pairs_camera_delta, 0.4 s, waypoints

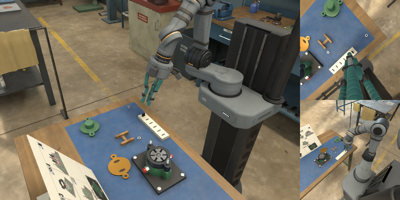R -14 3 1039, -31 82 48, -55 -56 62, 19. Base. Camera 1580, 2 -81 -59

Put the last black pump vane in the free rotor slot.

position x=-10 y=+8 z=+24 rotation rx=+0.6 ry=-1.6 rz=+0.0 | base forward=+0 left=+1 turn_left=+0.0
